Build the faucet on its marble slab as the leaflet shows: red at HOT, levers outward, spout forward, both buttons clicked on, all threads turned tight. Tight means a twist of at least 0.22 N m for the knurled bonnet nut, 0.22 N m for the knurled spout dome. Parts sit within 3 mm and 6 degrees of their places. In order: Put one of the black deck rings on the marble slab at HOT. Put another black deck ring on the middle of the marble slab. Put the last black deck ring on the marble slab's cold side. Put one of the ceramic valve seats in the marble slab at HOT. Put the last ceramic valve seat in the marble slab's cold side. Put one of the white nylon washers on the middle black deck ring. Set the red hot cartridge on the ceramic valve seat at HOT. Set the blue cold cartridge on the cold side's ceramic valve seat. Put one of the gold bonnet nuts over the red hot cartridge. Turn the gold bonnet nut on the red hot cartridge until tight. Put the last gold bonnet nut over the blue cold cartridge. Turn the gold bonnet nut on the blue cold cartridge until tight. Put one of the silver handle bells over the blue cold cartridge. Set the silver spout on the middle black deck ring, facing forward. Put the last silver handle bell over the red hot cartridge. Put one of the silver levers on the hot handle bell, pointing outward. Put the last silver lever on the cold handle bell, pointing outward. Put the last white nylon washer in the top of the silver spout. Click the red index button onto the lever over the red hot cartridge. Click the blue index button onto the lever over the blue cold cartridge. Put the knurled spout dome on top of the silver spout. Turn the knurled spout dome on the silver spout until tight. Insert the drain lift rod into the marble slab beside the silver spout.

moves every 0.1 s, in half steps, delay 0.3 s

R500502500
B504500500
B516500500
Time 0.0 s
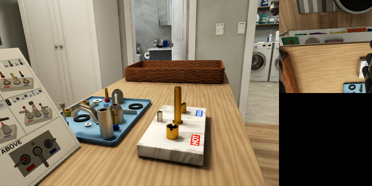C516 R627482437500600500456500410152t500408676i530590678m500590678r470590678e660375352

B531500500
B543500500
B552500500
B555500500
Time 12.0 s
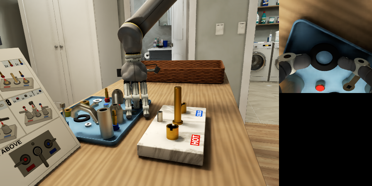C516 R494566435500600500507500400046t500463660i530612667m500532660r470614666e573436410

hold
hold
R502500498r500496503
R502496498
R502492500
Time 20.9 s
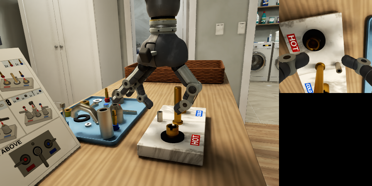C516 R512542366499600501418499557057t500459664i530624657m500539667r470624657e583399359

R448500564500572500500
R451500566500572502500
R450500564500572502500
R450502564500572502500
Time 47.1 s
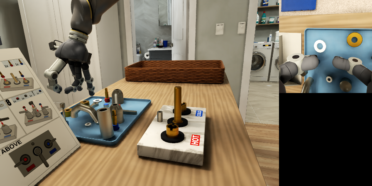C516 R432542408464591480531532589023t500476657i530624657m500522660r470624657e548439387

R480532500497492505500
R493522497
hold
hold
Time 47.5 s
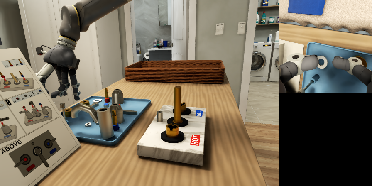C516 R421546409464589473520536591023t500476657i530624657m500522660r470624657e539457390

hold
R510514498
R510526496
R510528496
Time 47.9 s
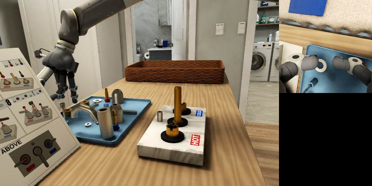C516 R419548409463589472519536591023t500476657i530624657m500522660r470624657e538462390

R509520494
R512510490
R516502485
R519502482
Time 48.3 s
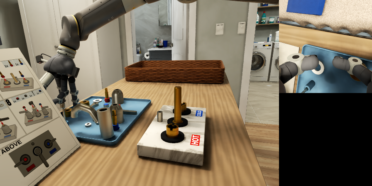C516 R419553409463589472519536591023t500476657i530624657m500522660r470624657e537464390

R521502478
R524500473
R526500473
R522500476500502502500
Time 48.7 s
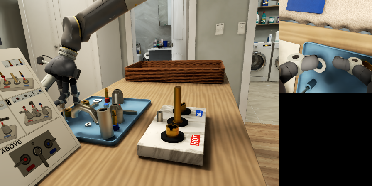C516 R422553406463589473519536592023t500476657i530624657m500522660r470625656e539460390

R519500478r500498502
R517500481
R516500485
R511494492
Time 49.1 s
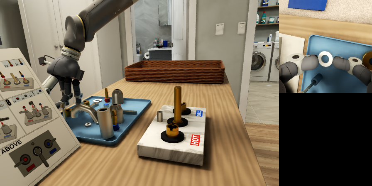C516 R426553401462589474519535592023t500476657i530624657m500522660r470626656e542452390

R505488495
R504480497
R504474497r500501499
R504482499
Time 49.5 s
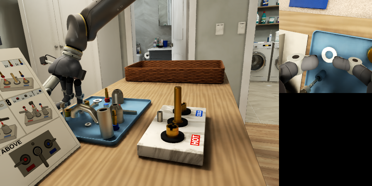C516 R428552399462589474519535592023t500476657i530624657m500522660r470624657e544448390

R504494499
hold
hold
hold
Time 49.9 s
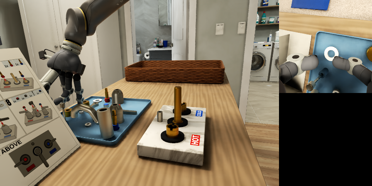C516 R427548399462589473519536591023t500476657i530624657m500522660r470625657e544446389

hold
R510488508503488495500
R516474520506476491500
R520478531510466488500
R522488535514460485500
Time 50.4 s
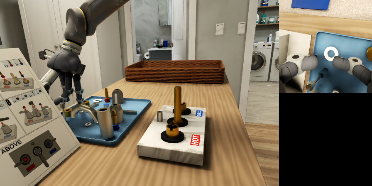C516 R428547400464589473516534592023t500476657i530624657m500522660r470625657e544447389

R519498527512468488500
R517500515509478492500
R520500511507482495500
R520500511507484495500
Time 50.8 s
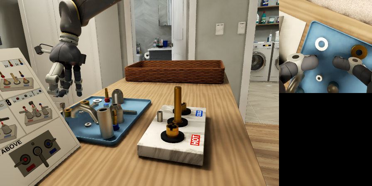C516 R431544406478594473496527596023t500476657i530624657m500522660r470625657e540453388

R520502509505484495500
R522502508505482495500
R527502505505484495500
R525504494504492497500
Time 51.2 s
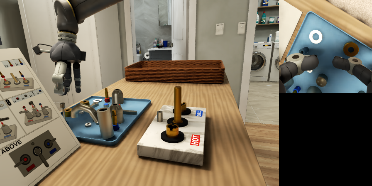C516 R433544410486596476484522596023t500476657i530624657m500522660r470625657e537460387

R525502490
hold
R521502494500500500500
R519504493
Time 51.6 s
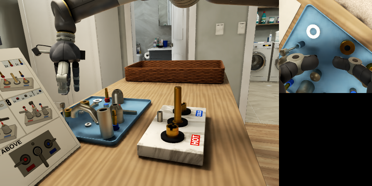C516 R434544412491597477476520595023t500476657i530624657m500522660r470625657e534467386

hold
R521500494502498502500
R522500500507492503500
R523500506511486504500
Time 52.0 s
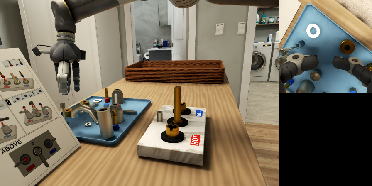C516 R434544412491597477476520595023t500476657i530624657m500522660r470625657e534468385

R526502512513480504500
R530500521516470501500
R532508529520460498500
R532524533522454496500
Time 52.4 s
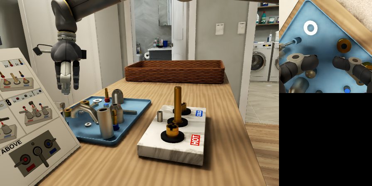C516 R435544415491598483465513593023t500476657i530624657m500522660r470625657e535462386

R532540533519456495500
R527556524516468497500
R522564512511480502500
R517554503507490503500
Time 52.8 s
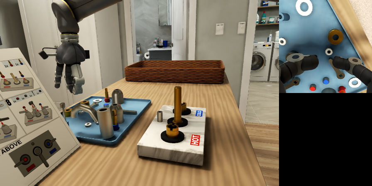C516 R439547422497600495440502580023t500476657i530624657m500522660r470625657e535462385

R512538500
R510522496
hold
hold
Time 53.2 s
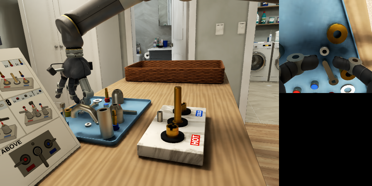C516 R441559426497600501429497571023t500476657i530624657m500522660r470625657e535464386

hold
R513512494500500500500
R513524492
R511526494
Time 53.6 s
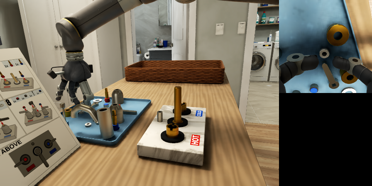C516 R441561426497600501429497571023t500476657i530624657m500522660r470625657e535465386

R510518496
R511510496
hold
hold
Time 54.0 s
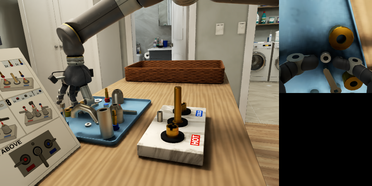C516 R441565426497600501429498571023t500476657i530624657m500522660r470625657e534466386

hold
Rt500504501m500495500
hold
Rt500505500m500494499
Rt500504500m500494500
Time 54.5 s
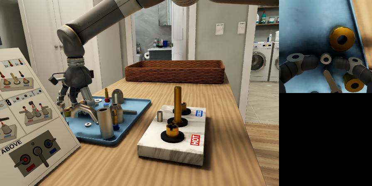C516 R441566425497600501429497571023t500476657i530624657m500522660r470625657e534467386

Rt500503500m500495500
Rt500499499m500499499
Rt500500498i500497503m500498497r500496504
Rt500502498i500496504m500496497r500493506
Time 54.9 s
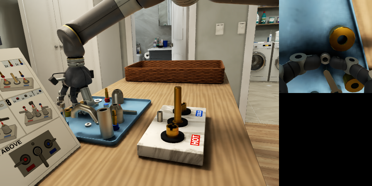C516 R441566426497600501429497571013t500480659i530624657m500516661r470625657e534467386

Ri500494505m500497499
R510498496i500492506
R510496496r500496503
R510492496i500495504m500496499r500496503
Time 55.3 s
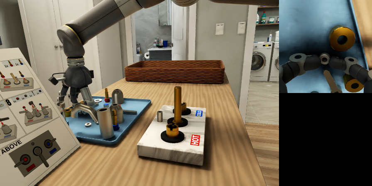C516 R441566425497600501429497571013t500480658i530623659m500516660r470622660e534467386

R511488496
R511482496
R510476496r500498501
R510470496
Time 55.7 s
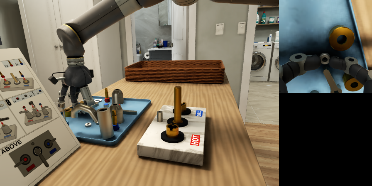C516 R441565425497600501429497571012t500480658i530615665m500516660r470616664e534466386

R510468496
R511480496
hold
hold
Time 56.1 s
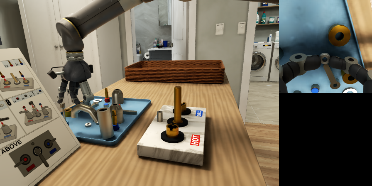C516 R441559425497600501429497571012t500480658i530613666m500516661r470613666e535462386

R520484486500498500500
R534468474e511480502
R546464463502496502500
R553472456502494500500
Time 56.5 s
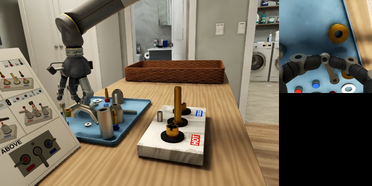C516 R441557425497600501429497571012t500480658i530613666m500516661r470613666e535462386

R560474447500494500500
R568474439500492500500
R578472435500492500500
R583470429500492500500
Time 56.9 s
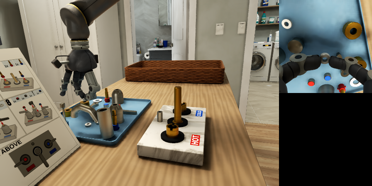C516 R450551418496600502427496569012t500480658i530613666m500516661r470613666e543444385

R588468422498490498500
R593470419498490498500
R596476420500490498500
R595482418500490498500
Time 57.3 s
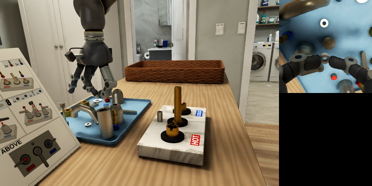C516 R468544402495600502423495563012t500480658i530613666m500516661r470613666e559419376

R595488414500490498500e541466477
R595494416500490498500e539472477
R593500419498490500500
R588506422498490500500
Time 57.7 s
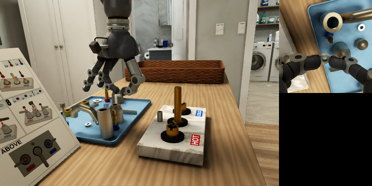C516 R489539384494600502418494557012t500480658i530613666m500516661r470613666e575405367

R579514431500490498500
R564530446
R544540460498496498500
R524542477
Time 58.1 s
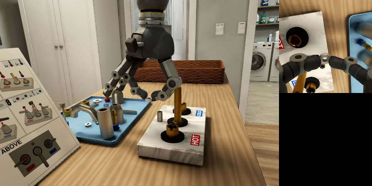C516 R507539368493600502414493551012t500480658i530613666m500516661r470613666e585398359

R512536490
R508520497
R504506497500498500500
hold
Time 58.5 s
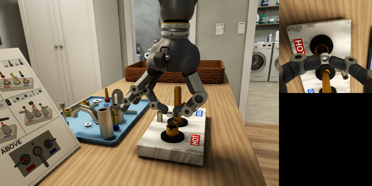C516 R517546359494600501412494548012t500480658i530613666m500516661r470613666e585398356

hold
R502506498
R502512498
R502512498
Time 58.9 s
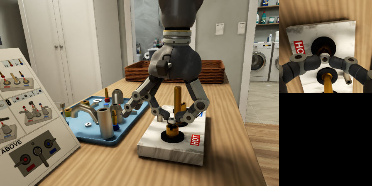C516 R517549359494600501412495547012t500480658i530613666m500516661r470613666e583399357

R502508498
R504506497
hold
R502504500
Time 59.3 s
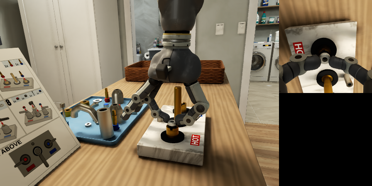C516 R517551359494600501412495547012t500480658i530613666m500516661r470613666e581399358

R502504500
hold
R502502500
R502504500
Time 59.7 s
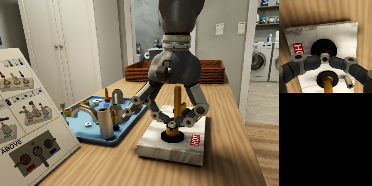C516 R517551358494600501412495547012t500480658i530613666m500516661r470613666e581400358

hold
R502502498
hold
hold
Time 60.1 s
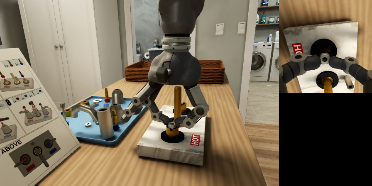C516 R517552359494600501412495547012t500480658i530613666m500516661r470613666e580400358

hold
Rt500501500m500497498
Rm500499499
Rt500499500m500501500
Rt500498499m500503500
